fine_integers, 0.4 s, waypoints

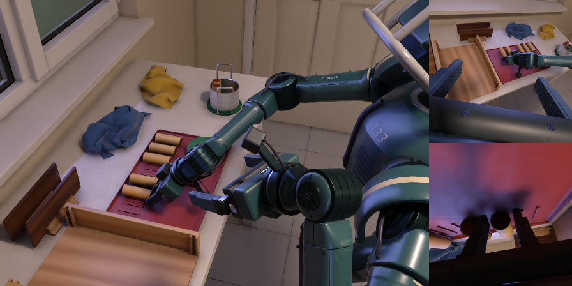R 619 10 824, 65 3 -76, -6 100 -1, 37. L 347 259 1188, 75 -44 -50, -49 -87 4, 110. Base. Camera 202 749 1669, 25 -74 -62, -95 -32 0
61860,1003,82376,-780,24335,160,3668,34711,25929,118756,24242,-5998,13887,11000,0,0,0

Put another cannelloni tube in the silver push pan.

61905,937,82365,-773,24336,160,1968,34718,25925,118751,24242,-5993,13884,11000,3,-23,-1
